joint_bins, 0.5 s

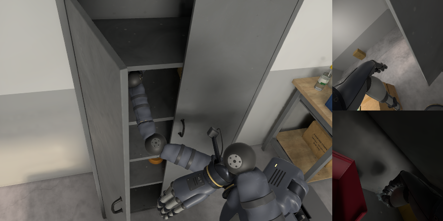R joints 96 28 59 57 69 48 -150, 348 -869 1249, -19 -57 -80, -25 -76 60, 1, tips 15 33 125, 21 49 125, 4 50 127, -13 47 122, -27 49 109. L joints 157 4 -90 66 117 -103 65, 370 -51 1427, 0 0 -100, -100 0 0, 96, tips 15 12 123, 21 -106 124, 4 -106 125, -13 -107 122, -28 -104 102. Torso joints 668. Camera 549 221 2092, -24 -66 -72, -96 25 9

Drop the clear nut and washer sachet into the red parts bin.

133 131 118 99 147 89 123 0 128 128 128 128 128 128 128 128 128 128 128 128 128 128 128 128 128 128 127 128 128 128 255 128 128 128 128 128 128 128 128 128 128 128 128 128 128 128 127
